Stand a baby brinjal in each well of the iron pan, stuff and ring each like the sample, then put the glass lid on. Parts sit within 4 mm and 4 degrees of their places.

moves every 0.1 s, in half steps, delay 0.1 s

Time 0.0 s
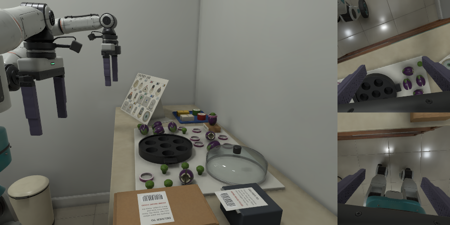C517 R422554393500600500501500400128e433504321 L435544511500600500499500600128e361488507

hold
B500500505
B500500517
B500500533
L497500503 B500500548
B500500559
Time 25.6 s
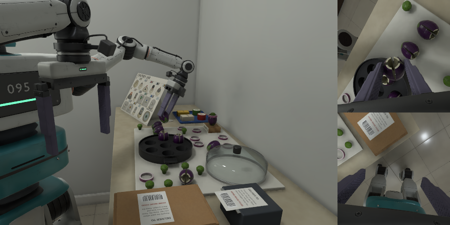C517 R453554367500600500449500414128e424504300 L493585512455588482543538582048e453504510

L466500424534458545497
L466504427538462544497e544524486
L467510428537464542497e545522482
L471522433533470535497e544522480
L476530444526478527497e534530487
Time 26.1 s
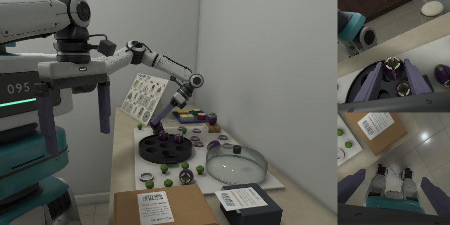C517 R453554367500600500449500414128e424504300 L483586489426566487493512599048e467510505

L486534465516488515497
L494530484505494506497
L498518494501498502497
L499506498500498500497
L500500500500500500497
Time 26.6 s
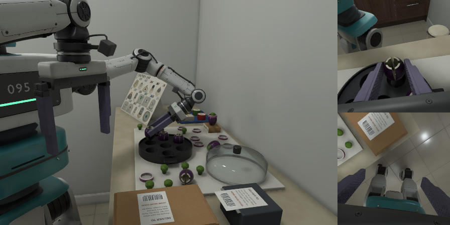C517 R453554367500600500449500414128e424504300 L480593483420559488485500599048e469517505

L501500502499500498497
L501500502500500500497
L502500499500500500497
L500500500500500500497
L500500500500500500497
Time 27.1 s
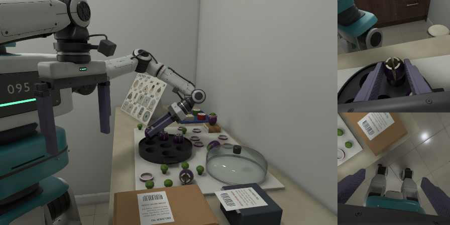C517 R453554367500600500449500414128e424504300 L480593483420559487484500599048e469517505

L500500500500500500497
L500510500500500500497
L500520500499500498497
L501528502499500498497
L501530502
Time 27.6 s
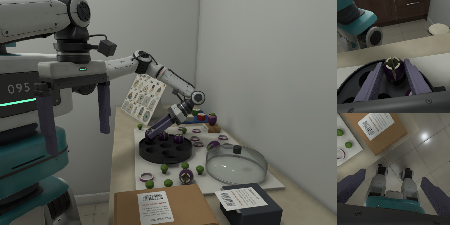C517 R453554367500600500449500414128e424504300 L480597483421559487484501599048e469521505

L500526500
L500520500502500499508
L500514500
L500506500
L500502500
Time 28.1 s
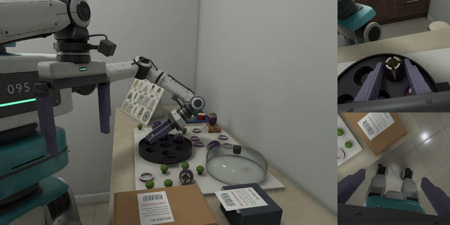C517 R453554367500600500449500414128e424504300 L480602483421560487484500599056e469525506

hold
hold
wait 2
L500484500
L500468503500500500504
L502454514
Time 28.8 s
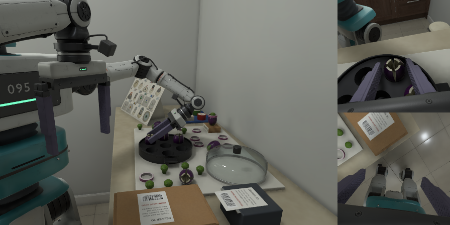C517 R453554367500600500449500414128e424504300 L480599483421560487484500599056e469522505

L503450531500500494500
L509462569501500486500
L515482603503500479500
L518496622505500475500
L518502627506500474500
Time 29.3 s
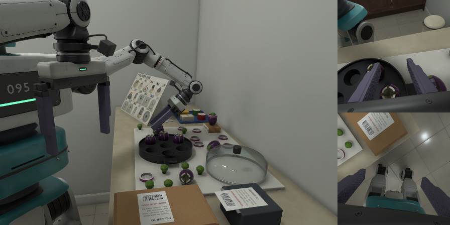C517 R453554367500600500449500414128e424504300 L483591501429569488484501599060e466508504

L518506630508500472500
L516506629508502472500e487494506
L516506616506502476500e494506505
L514510596504502480500
L510518563504502489500
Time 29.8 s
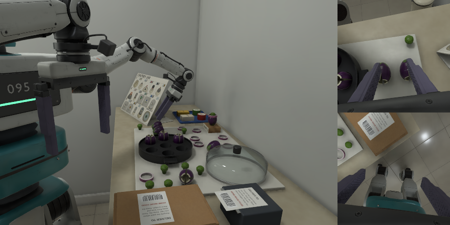C517 R453554367500600500449500414128e424504299 L487592536449586491484501599060e462507506

L506522534
L503516516502500499500
L501506504502500499500
hold
hold
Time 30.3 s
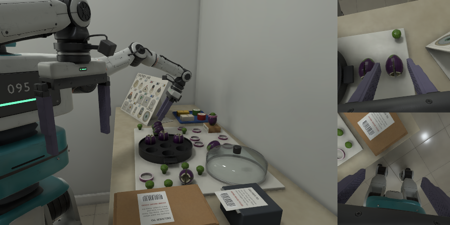C517 R453554367500600500449500414128e424504300 L488595541451587492484500599060e463510507

hold
hold
hold
L502502499
hold
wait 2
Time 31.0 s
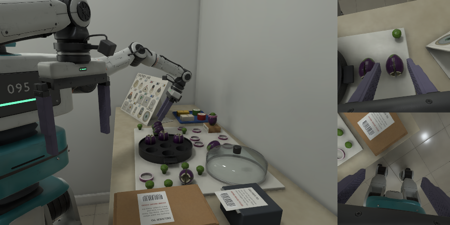C517 R453554367500600500449500414128e424504300 L488596541451587492484500599060e463511507

L499514498
L499530498
L500540500
L498542501500500500497
L498538501
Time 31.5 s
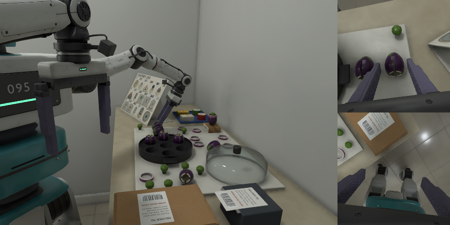C517 R453554367500600500449500414128e424504300 L488604541451587492484500599060e464515508

L500528500
L502516499502500499497
L500508500502500499497
L500504500500500500497
L500502500500500500497
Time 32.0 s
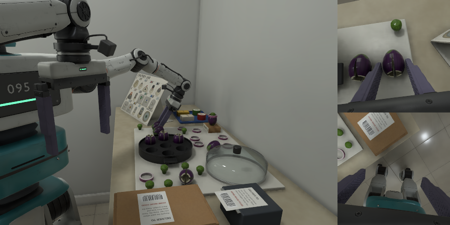C517 R453554367500600500449500414128e424504300 L488608541451587492484500599053e465518508

L500500500500502500497
L500498500500502500497
L500500500500500500497
L501500502500500500497
L500500500500500500497
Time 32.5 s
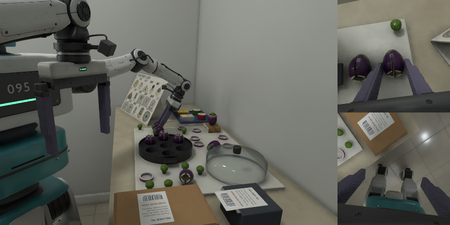C517 R453554367500600500448500414128e424504300 L488608541451587492485500599049e465518508

L500500500500500500497
L500498500500500500497
L500486500500500500497
L502468499499500498497
L502442490490508495497
L503418482480518489497
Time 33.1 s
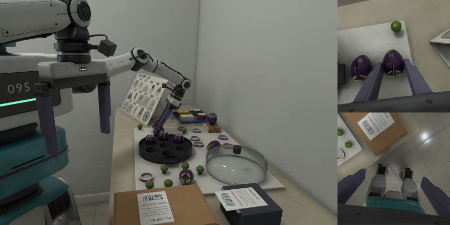C517 R453554367500600500449500414128e424504300 L488603540452587492485501599048e463512508

L507416465469530479497
L511426445461540473497e449434496
L512444429460546469497
L515462416460546466497
L516478412461546465497
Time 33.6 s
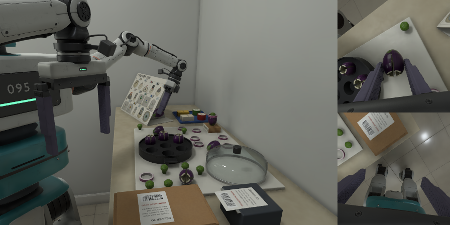C517 R453554367500600500448500414128e424504300 L491585529466592479519529594048e452498508

L516488409464546462497
L518496408467544459497
L518498408469544458497e446508515
L516502409472546455497e451514513
L515504410474544454497
